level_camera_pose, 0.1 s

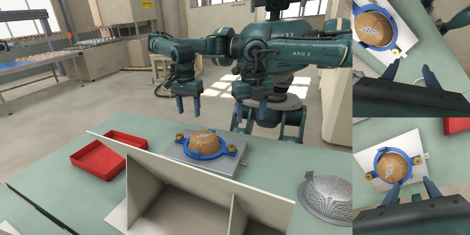R 10 325 675, 1 100 -1, -81 1 58, 61. L 202 317 573, 0 100 0, 100 0 8, 60. Base. Camera 478, -5 45 89, 99 11 0
R503581419501600499419501558061 L551579393500600500600500508060 B500500500

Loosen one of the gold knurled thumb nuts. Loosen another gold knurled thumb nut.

R497584417501600499453501588055 L543583392499600500596501471054
